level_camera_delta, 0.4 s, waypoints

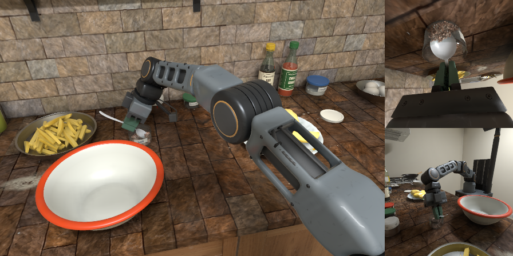R -192 464 697, -51 86 -4, 8 0 -100, 5. Camera 526, -1 57 82, 100 1 0

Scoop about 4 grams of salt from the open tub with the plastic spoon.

R500492500501501482495
